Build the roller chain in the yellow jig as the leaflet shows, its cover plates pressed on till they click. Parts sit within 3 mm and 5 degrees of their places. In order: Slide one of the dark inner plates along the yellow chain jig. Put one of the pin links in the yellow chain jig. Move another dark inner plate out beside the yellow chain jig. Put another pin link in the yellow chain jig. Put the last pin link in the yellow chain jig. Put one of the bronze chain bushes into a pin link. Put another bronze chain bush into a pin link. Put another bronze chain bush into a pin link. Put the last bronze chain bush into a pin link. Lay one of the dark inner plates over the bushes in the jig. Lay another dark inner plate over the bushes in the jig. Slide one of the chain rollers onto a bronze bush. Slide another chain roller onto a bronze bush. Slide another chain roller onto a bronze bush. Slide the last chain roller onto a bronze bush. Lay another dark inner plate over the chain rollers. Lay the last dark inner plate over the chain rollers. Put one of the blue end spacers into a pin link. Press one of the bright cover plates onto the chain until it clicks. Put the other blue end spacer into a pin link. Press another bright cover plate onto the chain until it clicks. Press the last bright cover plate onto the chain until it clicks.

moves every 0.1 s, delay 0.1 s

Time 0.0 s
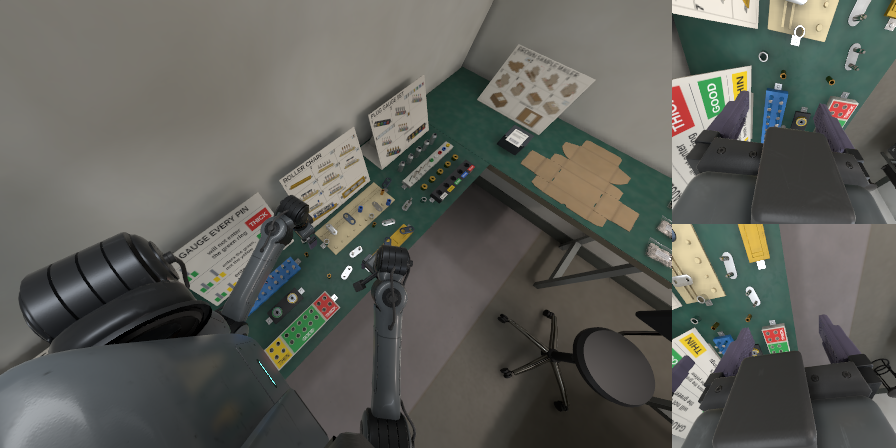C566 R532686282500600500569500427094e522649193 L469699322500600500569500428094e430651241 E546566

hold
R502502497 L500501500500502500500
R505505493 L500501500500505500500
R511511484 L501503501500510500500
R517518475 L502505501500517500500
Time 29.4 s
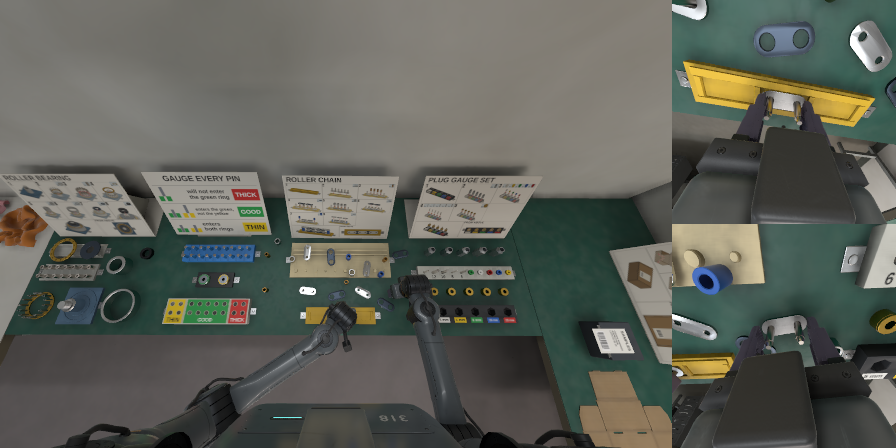C568 R560732272500600500599500514063e560647187 L502729251500600500600500500050e430650202 E500569

R500500500500500500480
hold
hold
hold
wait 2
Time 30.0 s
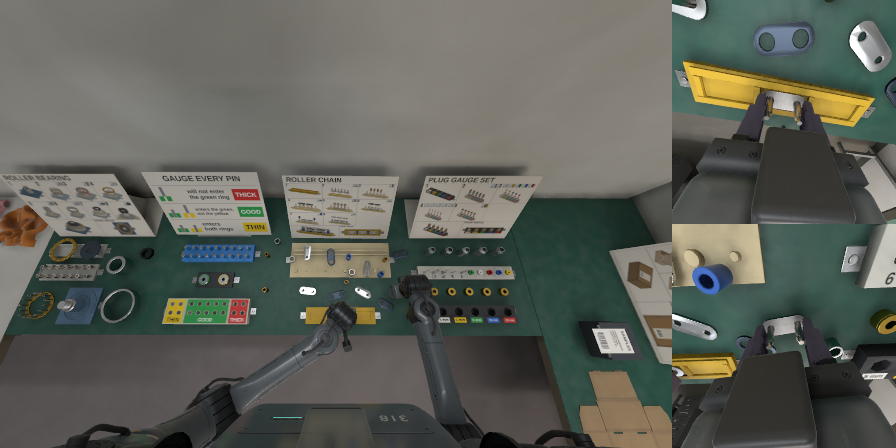C568 R560732272500600500599500514051e560647187 L502729251500600500600500500050e430650202 E500569

hold
R500500500500500500492
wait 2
L500500500500501500510
L500500500500501500508
L500500500500500500500
hold
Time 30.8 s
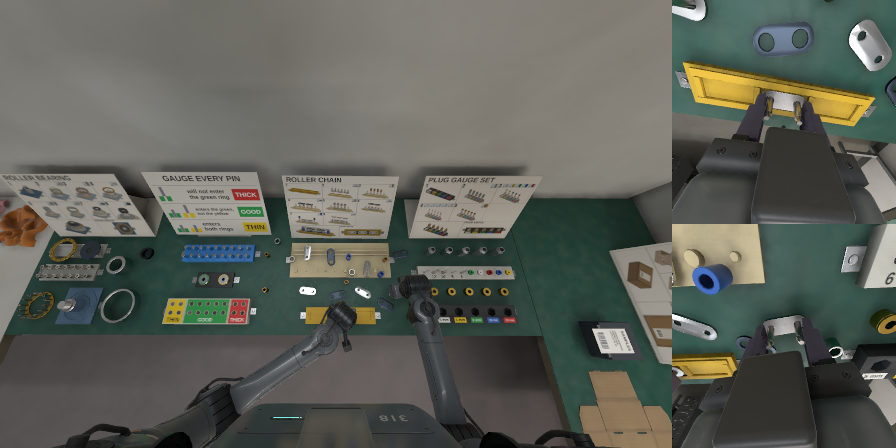C568 R560732272500600500599500514050e560647187 L502729251500600500600500499050e430650202 E500569

hold
hold
hold
hold
R500495500 L500494500
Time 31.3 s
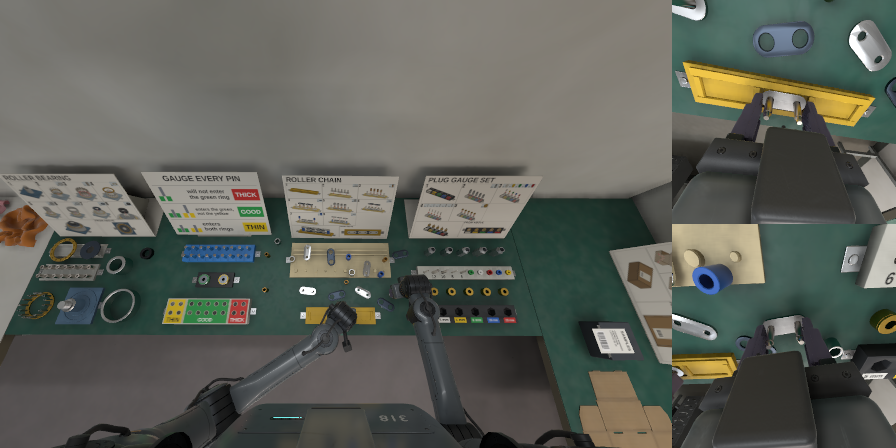C568 R560732272500600500599500514050e560647187 L502729251500600500600500499058e430650202 E500569

R498490498500501500500 L499486500
R490485494500503500500 L499476501
R480483489500504500500 L496468503500500500505
R469486483500505500500 L484469511500502500500
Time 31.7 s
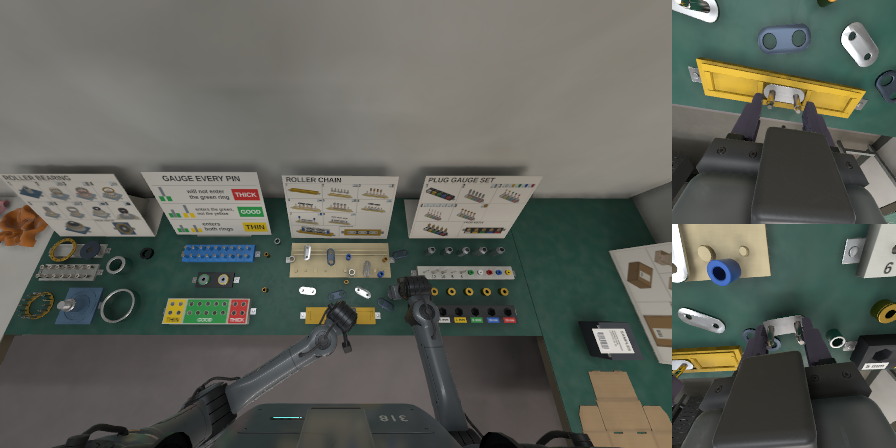C568 R557727270500600500599500511050e560646184 L502721251500600500600500499058e428649203 E500569

R461492478500505500500 L470476521500503500500
R460496479500505501500 L458488529500504500500
R466497482500505501500 L454499532500505500500
R473497485500504500500 L457508530500505500500
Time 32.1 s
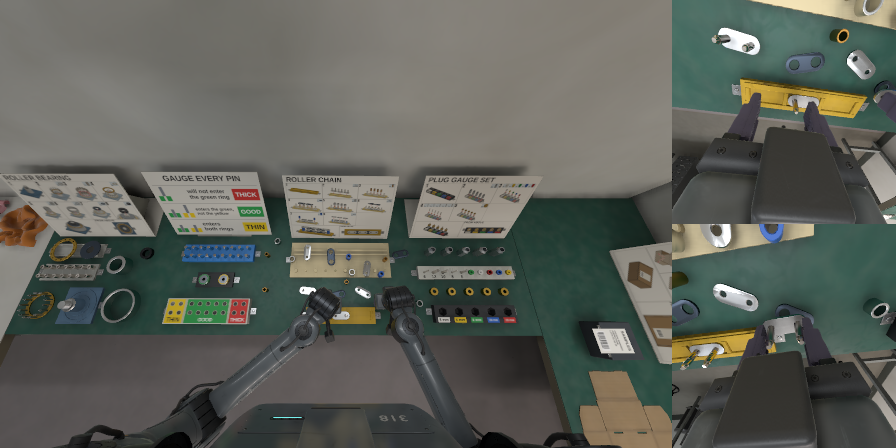C568 R541724262500600500600500503050e567644179 L487713261500600500600500494063e423648200 E500569

R480497488500503500500 L464512526500504500500
R487498492 L472513521
R491499496 L478511516500502500500
R496499499 L485508510
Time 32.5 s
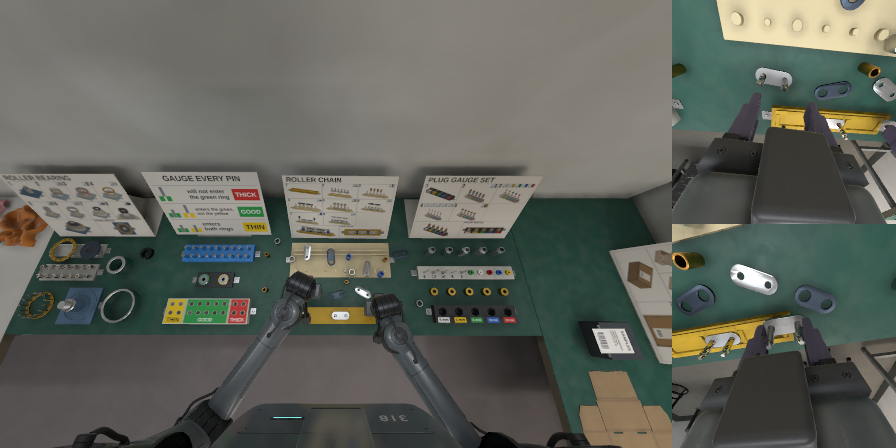C568 R533723257500600500600500500050e571643179 L473718272501600500599499489063e427648195 E500569

L491504506
R500500500 L497502503
hold
L500500500
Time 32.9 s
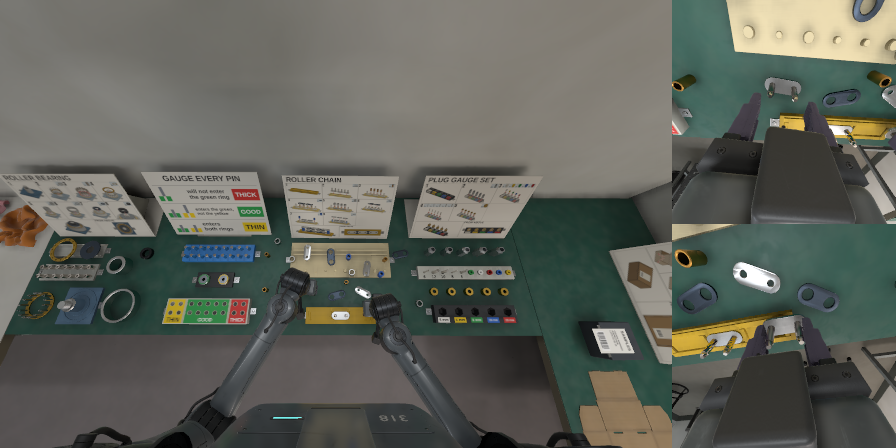C568 R532723257500600500600500500050e571643180 L469719274501600500599499488063e429648194 E500569

hold
hold
R495500497 L500505500
R488502493 L499511501
R481504489 L499516501501500501500
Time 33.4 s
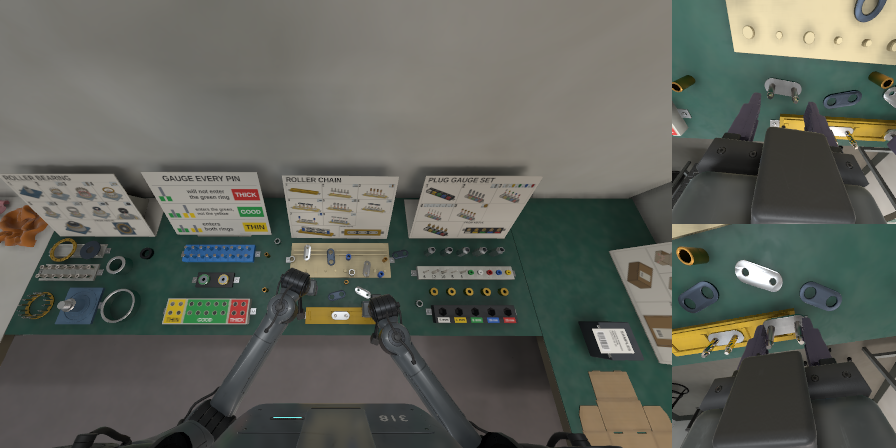C568 R530723256500600500600500500050e572644180 L469721274501600500599499488063e429648195 E500569

R478505488 L499519500
R483508491 L499520500
R491511495 L501517500
R496509498 L501512501
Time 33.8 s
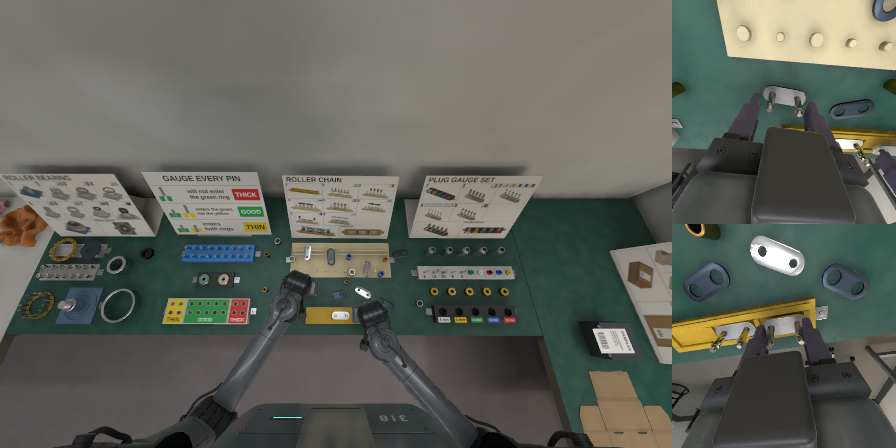C568 R523726252500600500600500500050e574644183 L469728274500600500599500488063e429649196 E500569

R498506499 L500507500
R500503500 L500504500
L500501500
R500500500
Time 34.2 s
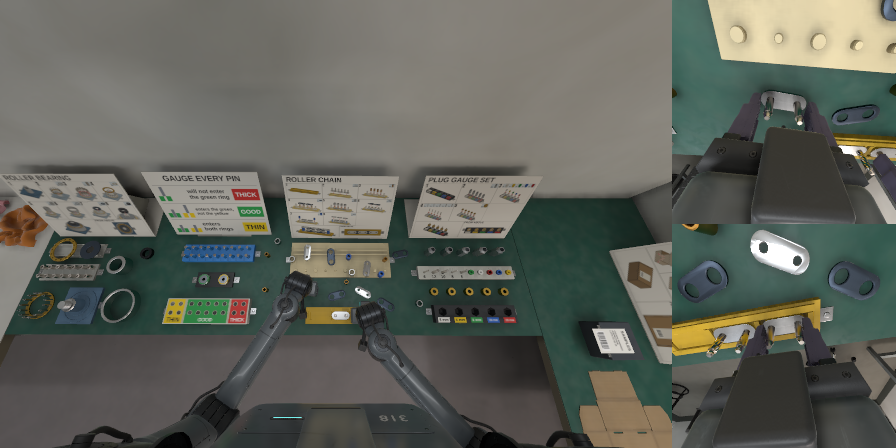C568 R522729251500600500600500500050e572645183 L469732274500600501599500488063e430649197 E500569

L500500500499501500481
hold
L500500500500500500500
R500500500500501500500
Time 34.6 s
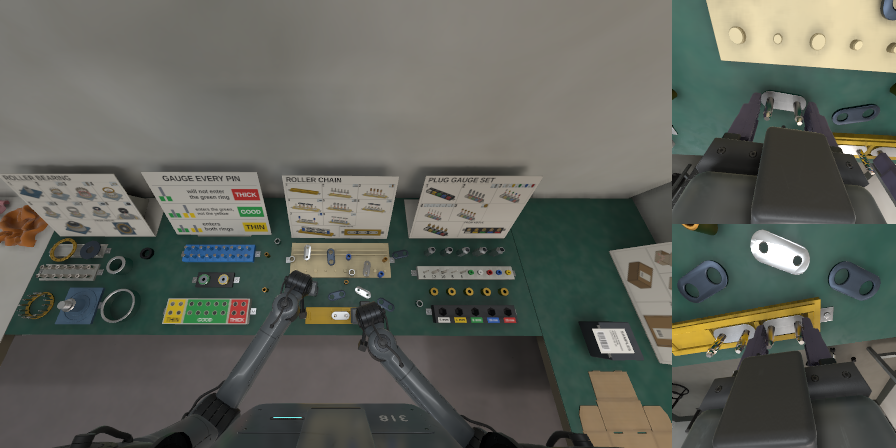C568 R522729251500600500600500500050e572645183 L469732274500600500599500487056e431649197 E500569

hold
hold
L500500500500500500492
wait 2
R500500500500500500510
R500500500500500500508
hold
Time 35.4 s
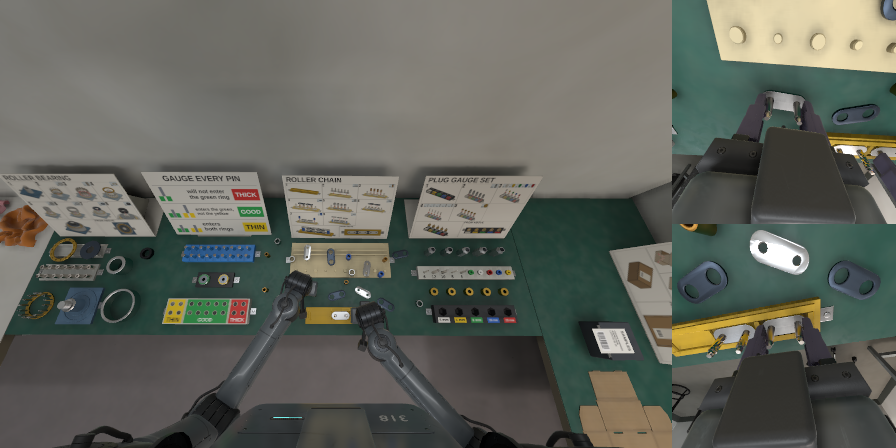C568 R522729251500600500600500499050e572645183 L469732274500600500599500488050e430649197 E500569

hold
hold
hold
hold
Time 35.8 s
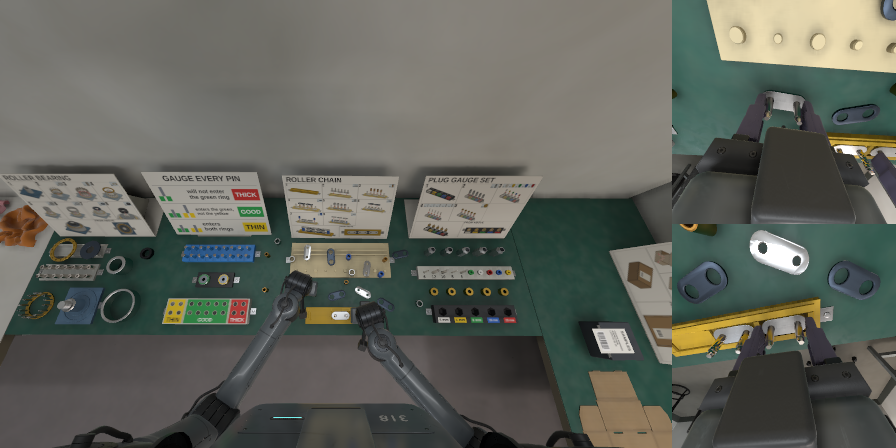C568 R522729251500600500600500499058e572645183 L469732274500600500599500488050e430649197 E500569

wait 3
R500495500 L500495499
R500488500 L501490498500499500500
R500478500 L505485492500497500500
R500470502500499500471 L509482485500496500500
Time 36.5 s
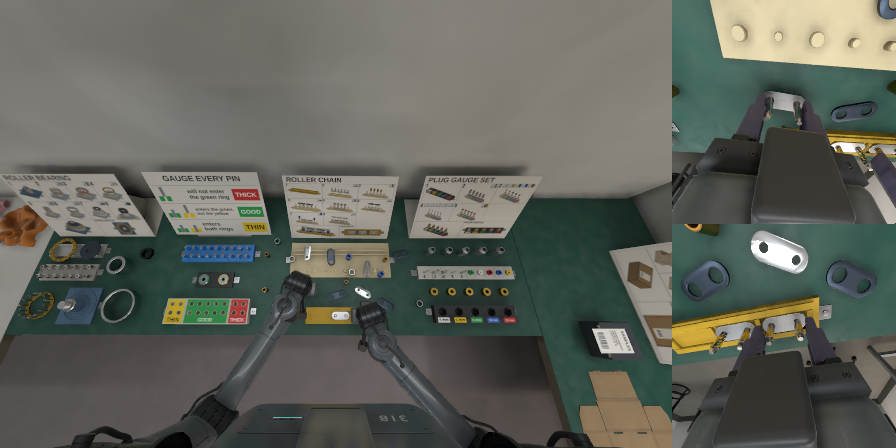C568 R522726251500600500600500499058e573644183 L469730274500600500599500488050e430649197 E500569

R501466510500497500500 L513485478500495500500
R501468521500494500500 L515492474500495500500
R500481536500491500500 L514495477500495500500
R500496547500489500500 L511496482500496500500
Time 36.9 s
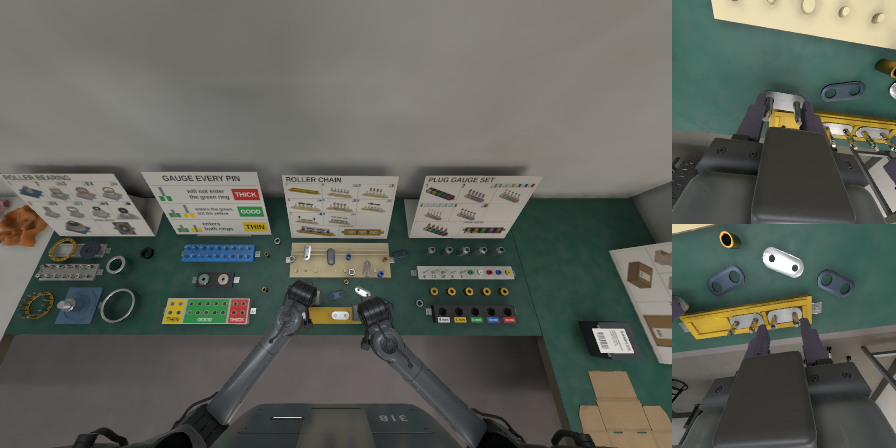C568 R522714254500600500600500502045e579645187 L473724266500600500600500494050e425647192 E500569

R499507546500489500500 L507497488
R500512539500491500500 L503499493
R501513529500493500500 L502500496
R501512522500494500500
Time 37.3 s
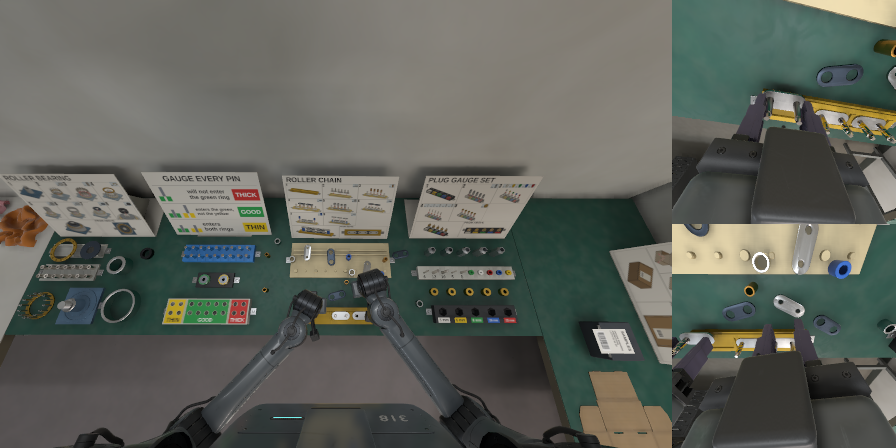C568 R522714274500600500598500519029e567649197 L478723259500600500600500499050e422647191 E500569

R500509515
R500505509501499500500
R500502504
hold
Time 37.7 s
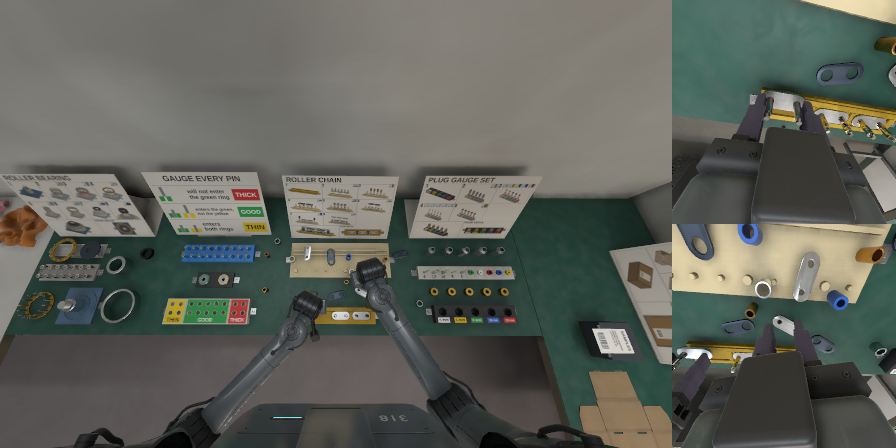C568 R522718282500600500597500525029e562650202 L478723259500600500600500499050e422647191 E500569

hold
hold
hold
L503500496
L506502490
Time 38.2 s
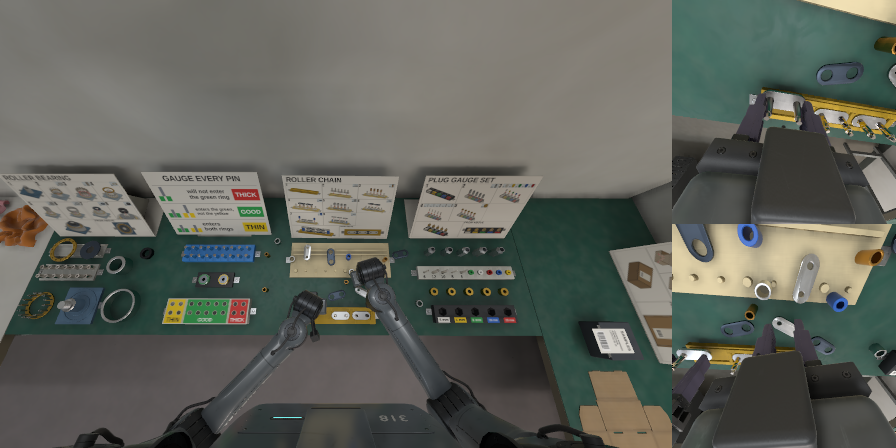C568 R523718282500600501597500525029e562650202 L478723259500600500600500499050e422647191 E500569

L508505485
L509507483
L507509487
L504510494
